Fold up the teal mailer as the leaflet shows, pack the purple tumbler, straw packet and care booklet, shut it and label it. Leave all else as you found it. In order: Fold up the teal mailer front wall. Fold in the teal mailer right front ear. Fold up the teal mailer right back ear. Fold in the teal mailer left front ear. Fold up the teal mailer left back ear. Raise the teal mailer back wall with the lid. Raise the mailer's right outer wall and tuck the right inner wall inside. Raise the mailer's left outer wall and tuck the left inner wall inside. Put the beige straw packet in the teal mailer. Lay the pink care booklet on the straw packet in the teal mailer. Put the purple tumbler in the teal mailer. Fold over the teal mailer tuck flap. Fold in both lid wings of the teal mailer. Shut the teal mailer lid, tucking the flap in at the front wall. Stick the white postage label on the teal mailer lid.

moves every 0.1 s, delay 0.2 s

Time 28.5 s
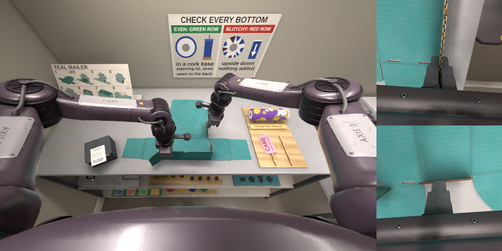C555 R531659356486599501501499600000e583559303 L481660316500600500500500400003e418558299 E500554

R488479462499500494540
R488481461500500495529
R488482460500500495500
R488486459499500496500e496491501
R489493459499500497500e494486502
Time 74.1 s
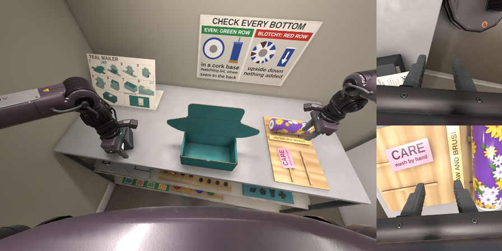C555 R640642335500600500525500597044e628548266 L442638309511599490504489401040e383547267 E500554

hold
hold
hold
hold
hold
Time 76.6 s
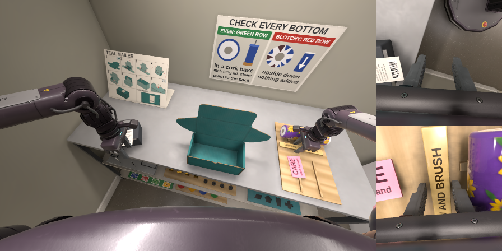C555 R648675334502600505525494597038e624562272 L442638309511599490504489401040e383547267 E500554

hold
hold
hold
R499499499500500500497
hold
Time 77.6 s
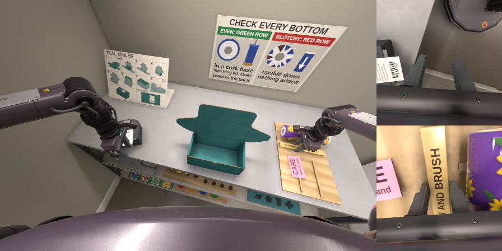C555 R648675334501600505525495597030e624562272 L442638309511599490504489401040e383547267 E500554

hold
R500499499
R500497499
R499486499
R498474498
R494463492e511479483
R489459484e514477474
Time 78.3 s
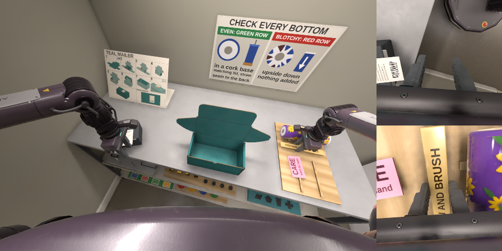C555 R648672334501600505525495597029e625561271 L442638309511599490504489401040e383547267 E500554

R480466472499499500500
R473475461
R470479457
R470480457499500501500
R468481459
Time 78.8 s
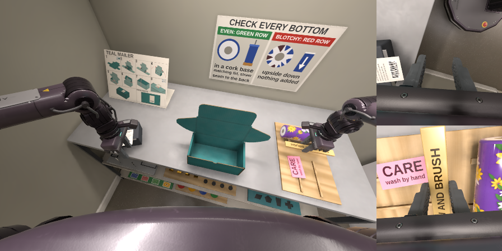C555 R642656325501600504524495597029e633552253 L442638309511599490504489401040e383547267 E500554

R464482463498500500500
R456486473497499500500
R450490485497499501500
R447495498497500501500
R446499508497500501500
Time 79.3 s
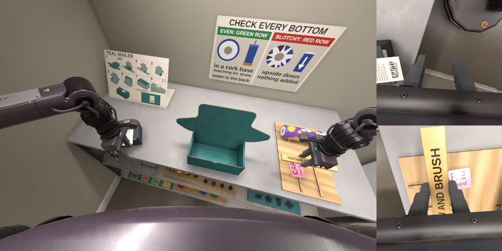C555 R624645304501600503524497597029e636553233 L441638309511599490504489401040e383547268 E500554

R446500512496499501500
R446501512497499502500e490491552 Le502500501
R446500511497500502500
R447499511498500501500
R447500511498500501500
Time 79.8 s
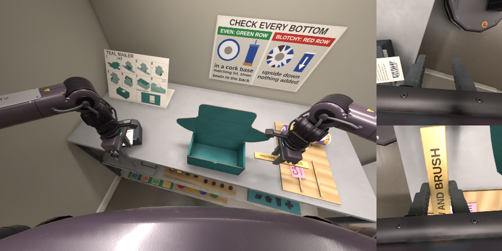C555 R595644305500600497522503597029e634550253 L442638309511599490504489401040e383547268 E500554

R447500512e472495549
R447500512e469497546
R447499512500500500500e464500544
R447499511e461502541
R447499512e458494538
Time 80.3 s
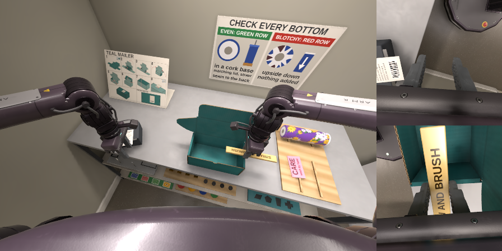C555 R566645312499600494522507597029e620548279 L442638309511599490504489401040e383547268 E500554

R447499511e456493534
R451499510e457498528
R470499506
hold
R502500499500500501500
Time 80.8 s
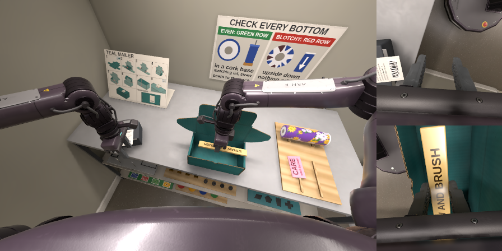C555 R534644319499600493522507597029e597546298 L442638309511599490504489401040e384547267 E500554

hold
R502501498499500501500
R500511496495500501500
R500522493491500502500
R500527492491500502500
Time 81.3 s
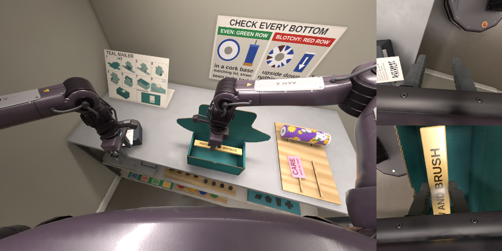C555 R531645319498600493522507597029e595547299 L442638309511599490504489401040e383547267 E500554

R501528493494500502500
R501527494
R500527495
R500527496500500500500
R500525498e490512503
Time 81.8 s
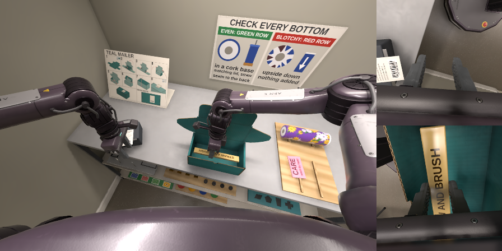C555 R531659316496598480522521595029e593556300 L442638308511599490504489401040e383547267 E500554

R501520498
R501515499
R501512499
R502511498500500500508
R501506499
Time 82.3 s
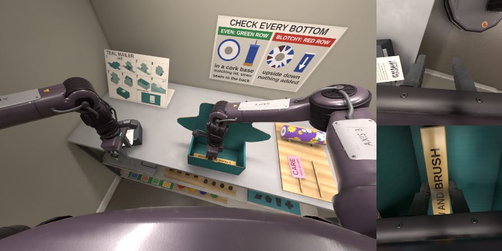C555 R531672315495598480522521595029e589562301 L442638309511599490504489401040e384547267 E500554

hold
hold
hold
hold
hold
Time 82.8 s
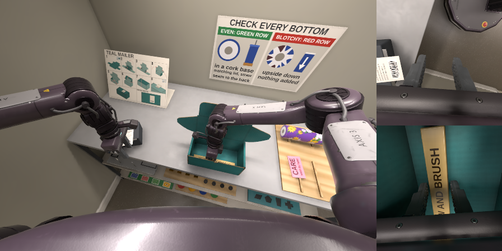C555 R531675315496598480522521595037e588564301 L442638309511599490504489401040e383547267 E500554

hold
hold
hold
R502499499
R503499499
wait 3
R501482501502500499500
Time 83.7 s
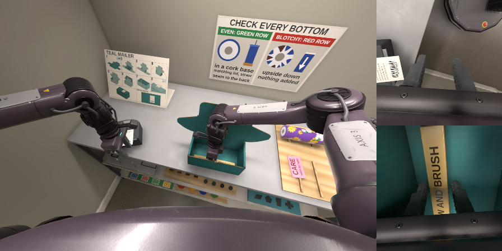C555 R532675315495598480522521595037e589564301 L442638309511599490504489401040e383547267 E500554

R502463504504500499500
R502456505505500499500
R503457503505500499535e510473497
R511457501506500499500
R521460497506500499500
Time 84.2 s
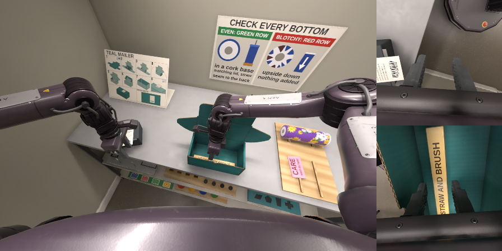C555 R532660317497599486522515596037e593557300 L442638308511599490504489401040e383547267 E500554

R537471489504500499500
R550483483503500499500
R556490479503500499500
R557493478502499499500e542495455
R556494478502500499500e538498450
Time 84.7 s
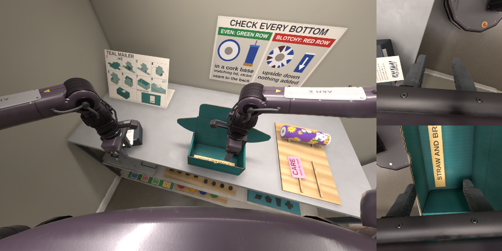C555 R547645314498600494522506597072e610546289 L442638308511599490504489401040e384547267 E500554

R556494479502501499500e535504444
R557495481502505499500e530508440
R557498483501511499500
R555501488501518499500
R552502493501523499500
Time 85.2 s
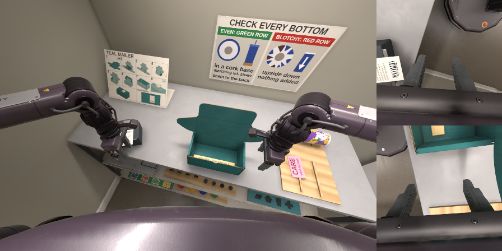C555 R581641303499600499527501596072e632547259 L442638309511599490504489401040e383547268 E500554

R548503496500524499500
R545504496500524500500
R543505497500525500500
R541506498500525499500
R535507501500524499500
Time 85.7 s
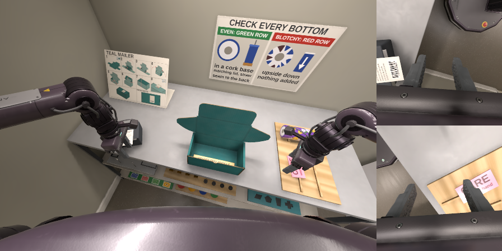C555 R606642300499600500562500579072e636553236 L442638309511599490504489401040e383547268 E500554

R530509504500525500500
R526511507500525500500
R524512509500524499500
R522513509500524499500
R520513509500524500500
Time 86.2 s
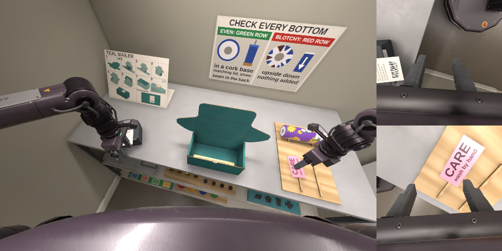C555 R627648302500600500593501537072e636554233 L442638309511599490504489401040e383547268 E500554

R520513509500524500500
R518512509501523499500
R511507505501514499500
hold
hold
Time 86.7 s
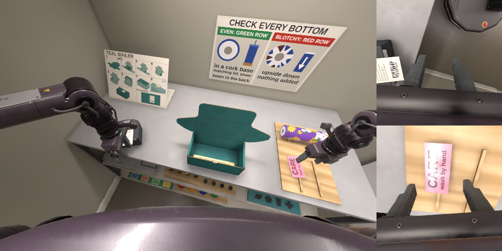C555 R638656308500600500600500493072e636553241 L441638309511599490504489401040e383547268 E500554

R499498499500500500500
R499499499
R499501499
R498510499500502500500
R496520499500505500500
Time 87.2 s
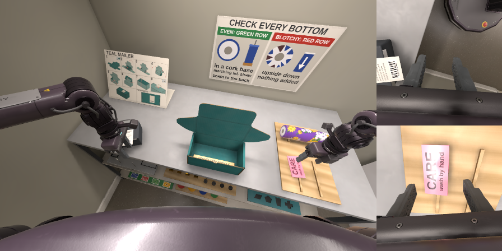C555 R638656308500600500600500492072e636553242 L442638309511599490504489401040e383547268 E500554

R496525499500505500500
R497525499500505500500
R497523498
R498520499501502499500
R499516499
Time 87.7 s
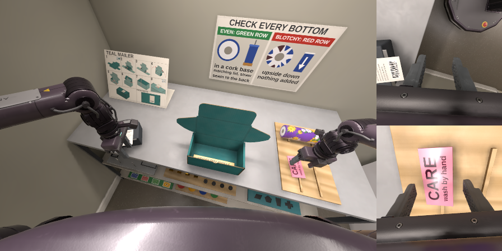C555 R637668308500600499599500484072e635554247 L442638309511599490504489401040e383547268 E500554

R499513499
R499507499
hold
hold
R499499499500500500497
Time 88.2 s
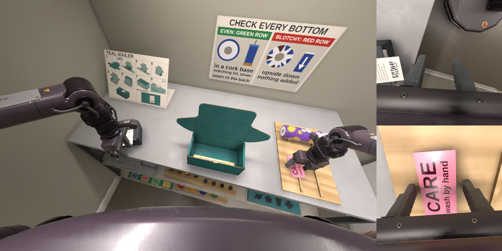C555 R637675308500600500598500482072e634556252 L442638309511599490504489401040e383547268 E500554

hold
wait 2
R500499499500500500497
hold
R499499499500500500497
hold
